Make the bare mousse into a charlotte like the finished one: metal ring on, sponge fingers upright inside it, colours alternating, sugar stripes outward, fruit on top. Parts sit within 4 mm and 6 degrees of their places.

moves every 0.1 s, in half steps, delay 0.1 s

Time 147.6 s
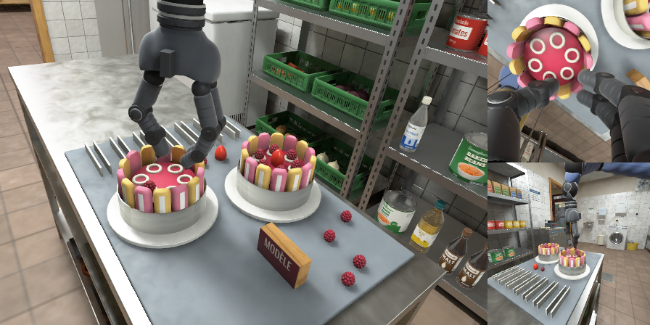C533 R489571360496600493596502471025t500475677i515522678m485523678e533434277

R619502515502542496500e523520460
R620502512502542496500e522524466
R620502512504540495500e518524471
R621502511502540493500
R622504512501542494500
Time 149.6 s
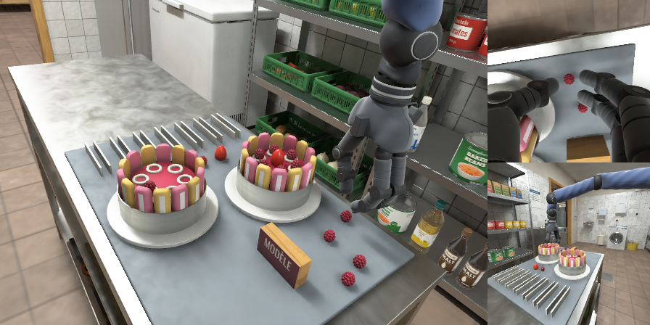C533 R560592366500600498541499409026t500475677i515523678m485523678e545461269

R498534501
R497528500
R497518500
R497508500
R497502500
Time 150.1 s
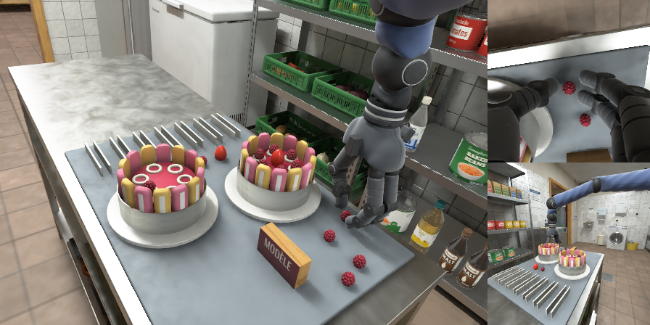C533 R560601366500600498541499409026t500475677i515523678m485523678e545466271

hold
Rt500504500i500495500m500495500
Rt500505500
Rt500505500i500495500m500494500
Rt500505500i500495500m500494500
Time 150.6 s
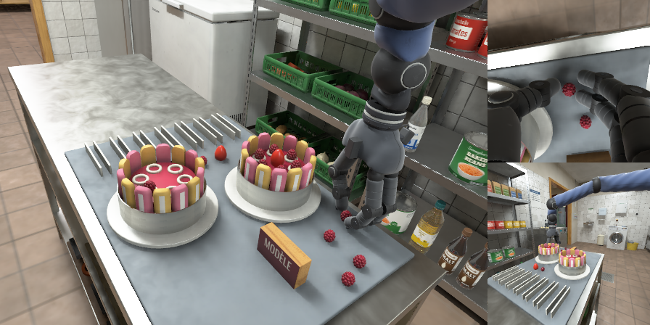C533 R560601366500600498541499409018t500479677i515519678m485519678e545466271

Rt500505500i500495500m500495500
Rt500501499i500499499m500498499
Rt500503498i500498499m500496498
Rt500504498i500499499
Rt500505498i500498499m500495498
